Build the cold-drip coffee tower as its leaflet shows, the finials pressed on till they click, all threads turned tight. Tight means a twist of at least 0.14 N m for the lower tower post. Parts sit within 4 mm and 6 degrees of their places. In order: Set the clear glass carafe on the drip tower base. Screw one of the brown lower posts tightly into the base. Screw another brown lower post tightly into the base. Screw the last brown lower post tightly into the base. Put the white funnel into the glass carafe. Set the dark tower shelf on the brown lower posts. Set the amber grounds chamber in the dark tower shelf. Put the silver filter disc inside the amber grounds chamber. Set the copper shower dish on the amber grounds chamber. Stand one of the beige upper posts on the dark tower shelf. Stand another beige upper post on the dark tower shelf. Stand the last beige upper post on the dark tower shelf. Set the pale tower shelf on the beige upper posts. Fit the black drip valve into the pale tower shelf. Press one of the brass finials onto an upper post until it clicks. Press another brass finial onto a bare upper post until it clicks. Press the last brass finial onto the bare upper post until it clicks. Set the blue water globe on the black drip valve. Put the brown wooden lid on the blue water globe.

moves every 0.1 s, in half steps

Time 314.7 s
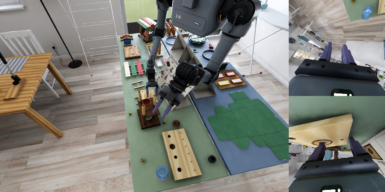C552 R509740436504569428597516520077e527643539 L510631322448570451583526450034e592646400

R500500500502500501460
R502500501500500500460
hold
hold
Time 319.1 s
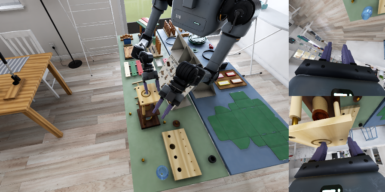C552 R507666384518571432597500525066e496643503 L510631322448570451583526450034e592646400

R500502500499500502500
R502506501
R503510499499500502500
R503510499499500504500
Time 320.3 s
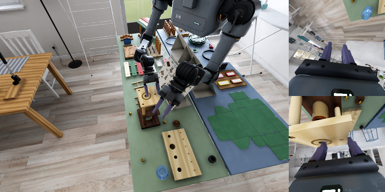C552 R508672384516571431597502525066e498643506 L510631322448570451583526450034e592646400

R500508500
R500510500
R500510500
R500508500
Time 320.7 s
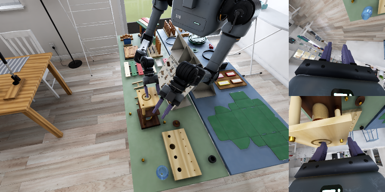C552 R508675384516571431597502525066e498643507 L510631322448570451583526450034e592646400

hold
hold
R500500500
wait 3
L500498500
hold
L500498500
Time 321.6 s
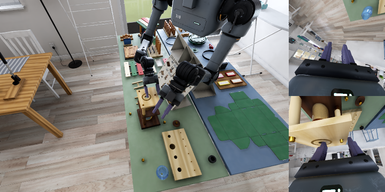C552 R508675384516571431597502525066e498643507 L510631322448570451583526450034e591646400

hold
R500500500500500500510
R500500500500500500507
hold
hold
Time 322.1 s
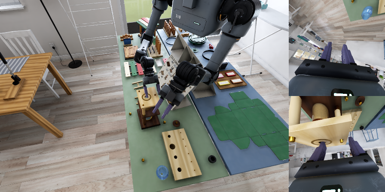C552 R508675384516571431597502525073e498643507 L510631322448570451583526450034e591646400

hold
hold
R498488499 L509514499501498498526
R495472503 L521532494503496499500
R483448507501506503500 L539554490503494497500
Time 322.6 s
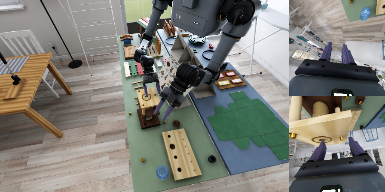C552 R508672384516571431597502525073e498643506 L513635322450571451584526452034e594646401

R463426515501510504500 L557572487502492494500
R439414526501516504500 L578584479503490490500
R419410537500520506500 L592590477503488490500
R402410542501524509500e413454503 L598592475506486489500
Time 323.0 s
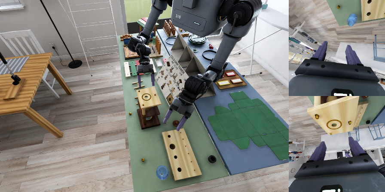C552 R495653390505571430599506514073e491640505 L529652318458575449588522459060e605648409

R394410548501528509500e366416518 L603592474506484487500
R387414550503532511500e356388529 L601590474506482487500
R388428552503534509500e373376535 L605590475506482487500
R388450552503536509500e404380544 L605590475508482488500
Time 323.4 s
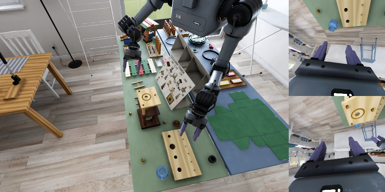C552 R471635400483571432599514490073e462618511 L552673312472581449595515472060e615648415

R388472554505536512500e429390551 L602590476509482486500
R390488555505534510500e457416549 L603590474509482486500
R390498555506532508500e482454543 L605590475508484488500
R392500553506530508500e495474536 L602588476508484490500
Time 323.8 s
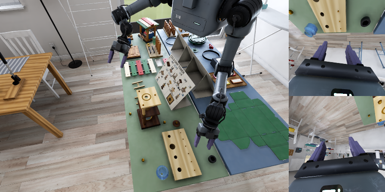C552 R446631413461572442591522465073e452600522 L575694306486587452599507485060e621648415

R397498553505528510500e498478533 L602588476509484492500
R409500546506524508500 L591590479509488492500
R424500539504520506500 L577590483506490494500
R450500526503514503500 L557582485504492495500
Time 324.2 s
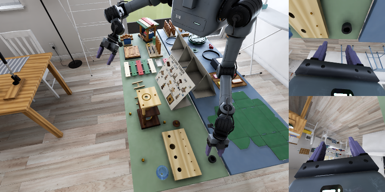C552 R426631423447571453582528450073e452596528 L595714302496590456600502495060e623647411

R469500517501510503500 L540576492504494495500
R485500508 L520556496
L506534500500498500500
L500516500
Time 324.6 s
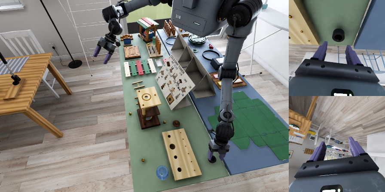C552 R422631425444571456579529446073e452596529 L601727300499591458600500499060e623647406

hold
L500500500
hold
hold
L500504500
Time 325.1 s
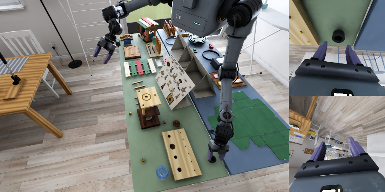C552 R422631425444571456579529446073e452596529 L601728300499591458600501499060e623647406

L501512503501500498500
L501522503
L502530501
L502534501
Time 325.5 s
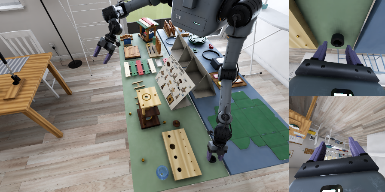C552 R422631425444571456579529446073e452596529 L601733301500591458600500499060e623647405

L500532500
L499524502
L499516502
hold
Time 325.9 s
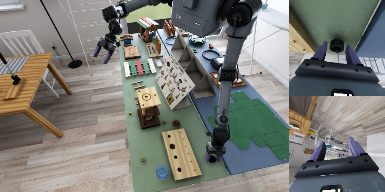C552 R422631425444571456579529446073e452596529 L601738301500591458600500499060e622647402

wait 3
L500500500500500500460
L500500500500500500460
L500500500500500500460
hold
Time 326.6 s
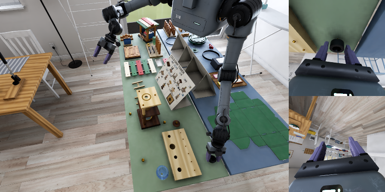C552 R422631425444571456579529446073e452596529 L601738301500591458600500499046e622647402

L500500500500500500460
L500500500500500500460
L500500500500500500490
L500500500500500500490
L500500500500500500490
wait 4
L497488501
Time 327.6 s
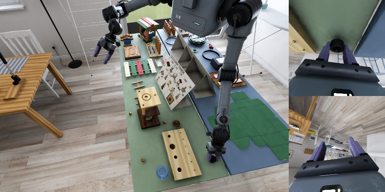C552 R422631425444571456579529446073e452596529 L601738301500591458600500499042e622647402

L492470506500502500500
L478446516500506500500
L461426529500508500500
L441416546500512500500e518498550
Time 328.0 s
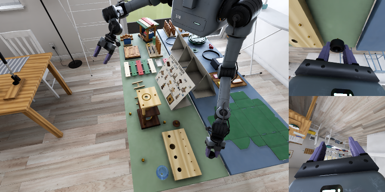C552 R422631425444571456579529447073e452596529 L595724306498591458600500494042e624647409

L423412557500518500500
R500500500 L414410565500520500500
L408410569500522500500
L406408568500526500500
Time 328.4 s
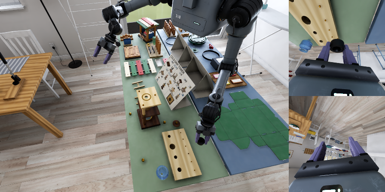C552 R422631425444571456579529447073e452596529 L576704321491591458598499478042e628646419

L406408568500528500500
L404408570500530500500
L406408570502532501500
L406408570502534501500
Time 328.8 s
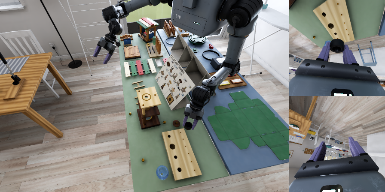C552 R422631425444571456579529446073e452596529 L555683336482591462590500456042e632645419

L403408572500534500500
L404412570500532500500
L406418570502532501500
L405438572502532501500
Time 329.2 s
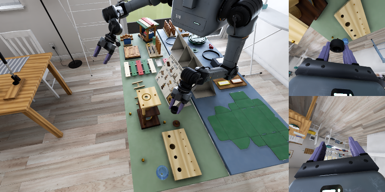C552 R422631425444570456579529446073e452596529 L534665352473591468576500435042e625647411

L405460572500530500500
L406480570500528500500
L406494570502528501500
L405500572501526503500
